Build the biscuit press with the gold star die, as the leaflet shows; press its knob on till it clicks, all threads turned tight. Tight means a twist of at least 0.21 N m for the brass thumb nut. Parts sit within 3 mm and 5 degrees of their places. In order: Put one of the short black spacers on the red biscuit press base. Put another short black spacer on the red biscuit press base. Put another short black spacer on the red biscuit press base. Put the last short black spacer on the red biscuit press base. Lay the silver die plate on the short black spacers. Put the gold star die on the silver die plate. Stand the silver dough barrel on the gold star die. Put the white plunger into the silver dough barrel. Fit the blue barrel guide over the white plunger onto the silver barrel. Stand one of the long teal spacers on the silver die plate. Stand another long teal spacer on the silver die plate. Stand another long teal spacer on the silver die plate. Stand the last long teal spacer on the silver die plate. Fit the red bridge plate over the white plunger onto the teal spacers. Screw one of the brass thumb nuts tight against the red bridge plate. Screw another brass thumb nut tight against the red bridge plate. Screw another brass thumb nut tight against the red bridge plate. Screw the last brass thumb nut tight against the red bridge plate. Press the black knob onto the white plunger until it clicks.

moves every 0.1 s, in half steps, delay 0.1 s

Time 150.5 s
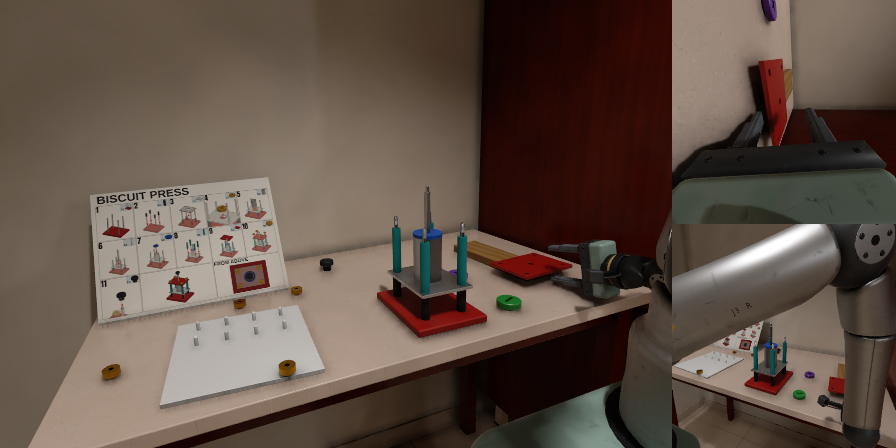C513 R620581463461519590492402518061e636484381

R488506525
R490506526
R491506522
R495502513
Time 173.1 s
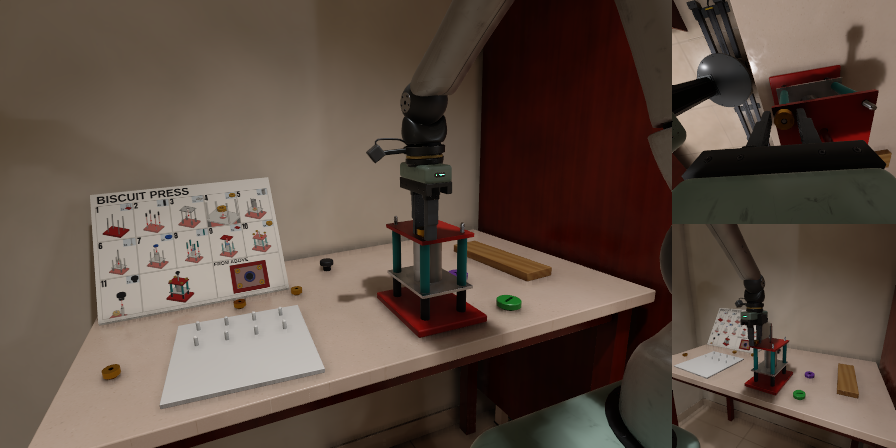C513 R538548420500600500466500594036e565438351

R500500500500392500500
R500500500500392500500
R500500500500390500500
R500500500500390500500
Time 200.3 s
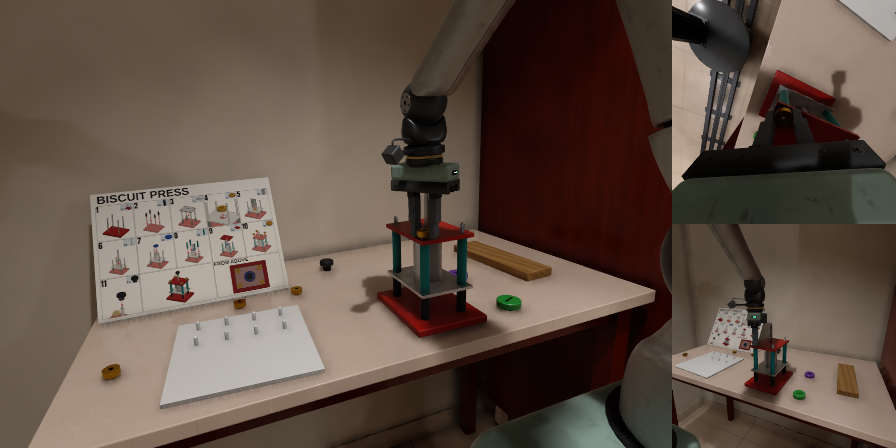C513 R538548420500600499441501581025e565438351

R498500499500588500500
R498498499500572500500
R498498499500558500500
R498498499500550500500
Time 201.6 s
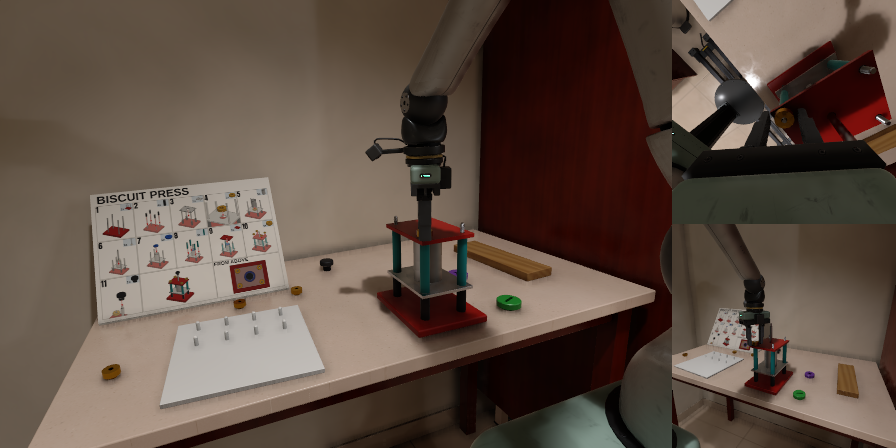C513 R537548420500600500518500598040e562438350

hold
hold
R499484502
R497468503500496500500
R482470512500488500500
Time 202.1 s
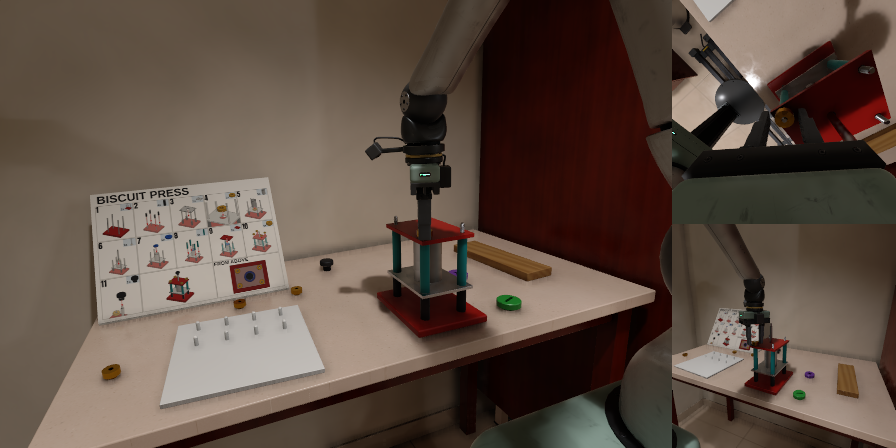C513 R537545421500600500518500598040e563437349

R464486525500480500500
R443502540500464500500e481520542
R426512551500450500500
R420522557500438500500
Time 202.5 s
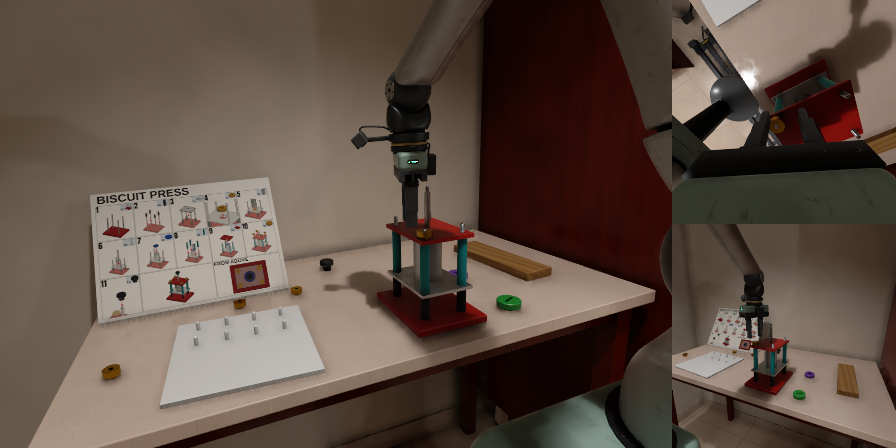C513 R530543425500600500501500600040e560439353

R418526556500430500500
R420530555500422500500
R422534555499418502500
R422536555501416503500
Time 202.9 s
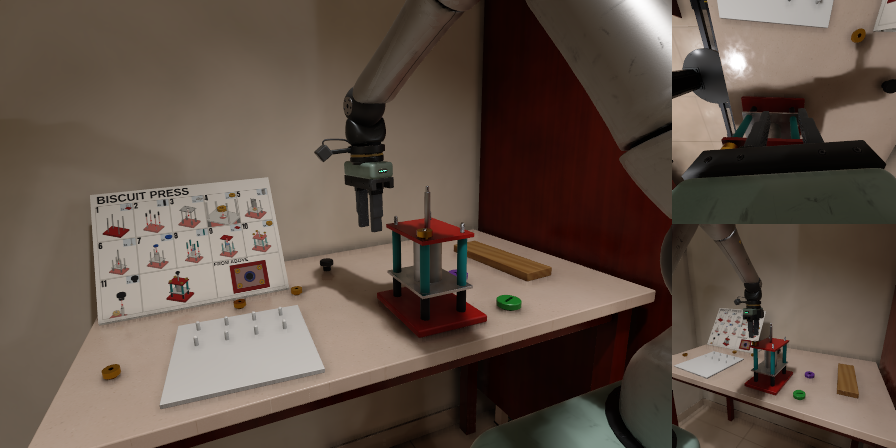C513 R512548438501600499451501587040e552449368

R423538554502416501500
R423542554502414501500
R424546552500414500500
R428548551500418500500
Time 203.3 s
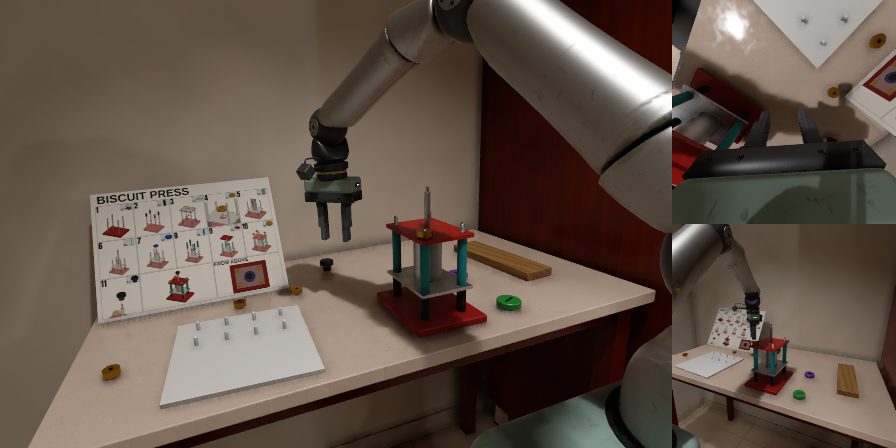C513 R495557450500600499408501539040e544464383

R426552551502422501500
R429558549502428501500
R435564545500436500500
R449568536499446502500
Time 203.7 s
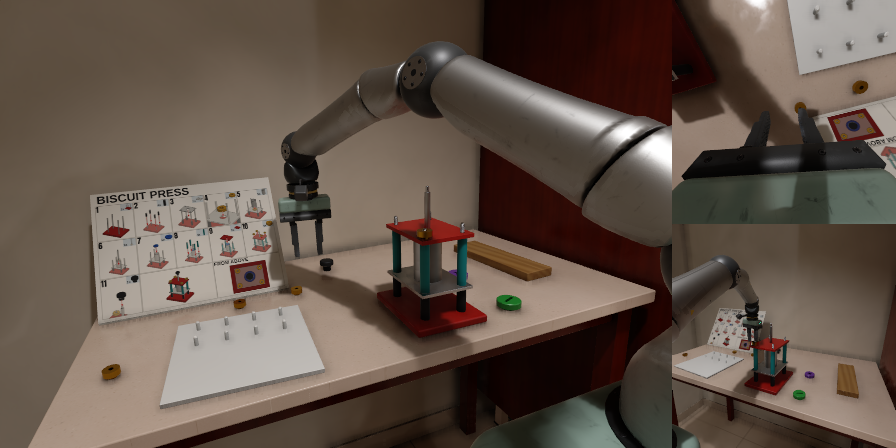C513 R477570462501600499403501474040e531495396

R464570527501458503500
R482558514502476501500
R493544506
R499522502
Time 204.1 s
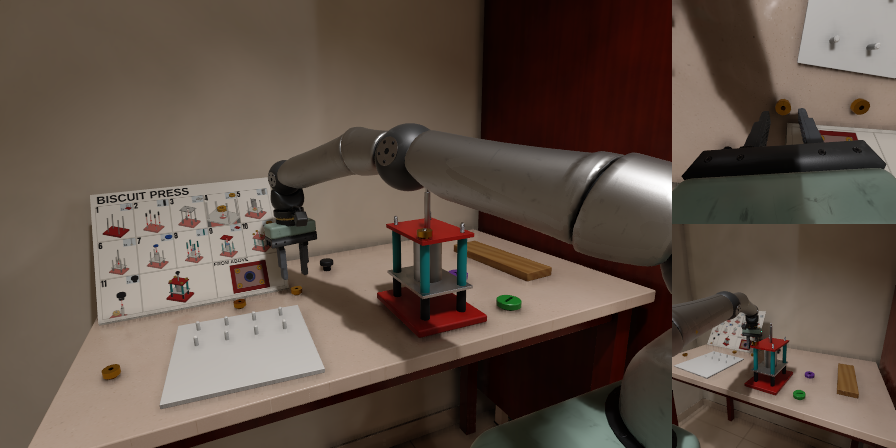C513 R470583467501600499413500451040e526511397

R497506501502500501500
hold
hold
hold
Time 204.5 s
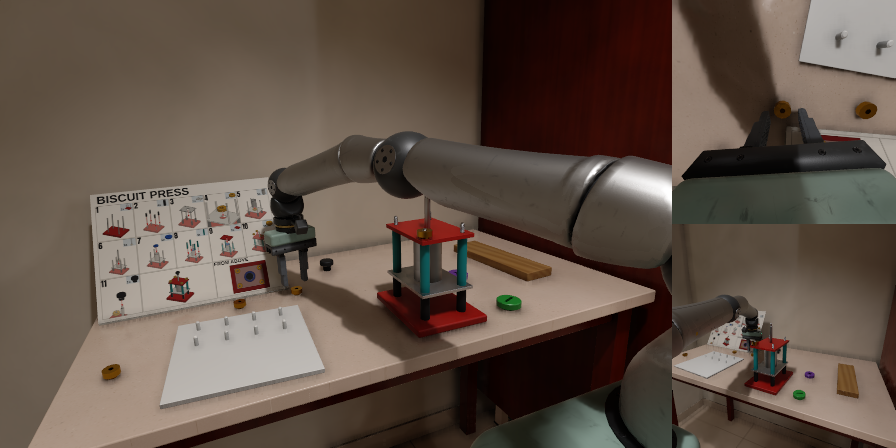C513 R470586467501600500413501450040e526513397

R502514501500500500511
R504528501
R501534503
R499528502
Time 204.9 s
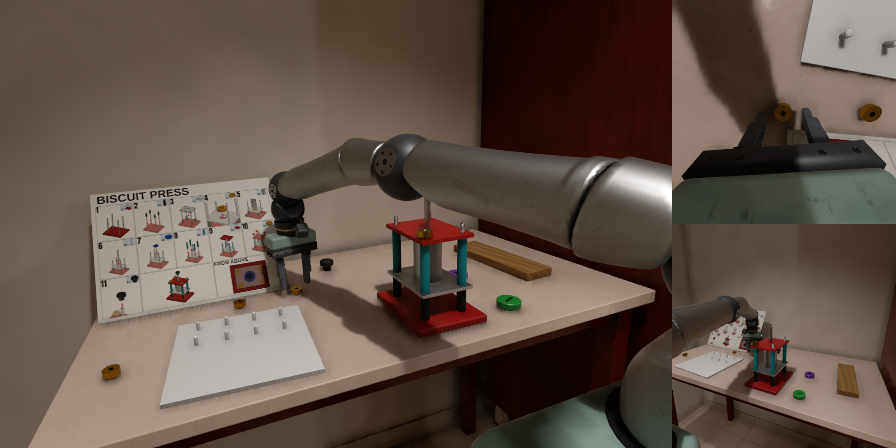C513 R471589467501600500413501450051e526514398

R500516500
hold
R500500500
hold
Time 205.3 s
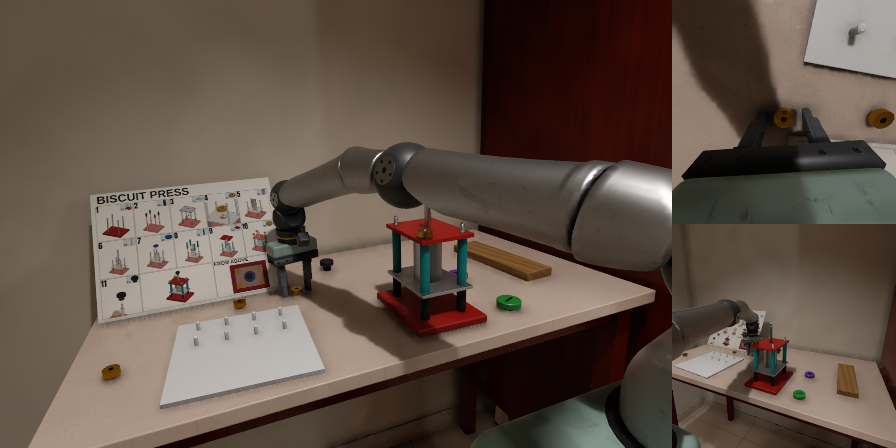C513 R471593467501600500413501450051e526517398

R500500500500500500460
R500500500500500500460
R500500500500500500460
R500500500500500500490
